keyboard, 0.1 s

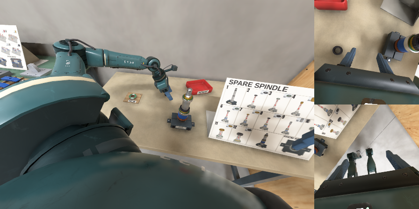R 365 234 57, 0 100 0, 69 0 -72, 110. L 78 405 475, 48 88 -2, -3 0 -100, 62. Base. Head 46 46. Camera 509, 0 72 69, 100 0 0

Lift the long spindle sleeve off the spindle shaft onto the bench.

L> d3 r7 s12 k1 e5 l3
